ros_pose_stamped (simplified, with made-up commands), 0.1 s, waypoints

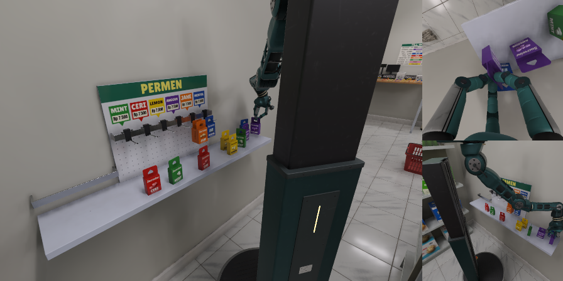R 611 -165 137, 27 11 -96, 27 94 18, 2, tips 0 -9 152, 10 6 153, -7 4 152. Base. Camera -556 385 508, 90 -19 -38, -21 -98 -3
pose: {position: {x: 0.6111, y: -0.1654, z: 0.1369}, orientation: {x: 0.148, y: 0.978, z: 0.076, w: 0.125}}
gripper: {position: 0.0018}
thumb: {thumb_x: 0.0000, thumb_y: -0.0086, thumb_z: 0.1519}
index: {index_x: 0.0098, index_y: 0.0056, index_z: 0.1526}
middle: {middle_x: -0.0067, middle_y: 0.0039, middle_z: 0.1523}
base: {forward: 0.0000, left: 0.0000, turn_left: 0.000}

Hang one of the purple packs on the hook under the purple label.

pose: {position: {x: 0.5775, y: -0.1526, z: 0.1961}, orientation: {x: 0.086, y: 0.985, z: 0.084, w: 0.125}}
gripper: {position: 0.0003}
thumb: {thumb_x: 0.0000, thumb_y: -0.0051, thumb_z: 0.1503}
index: {index_x: 0.0029, index_y: 0.0013, index_z: 0.1490}
middle: {middle_x: -0.0022, middle_y: 0.0011, middle_z: 0.1495}
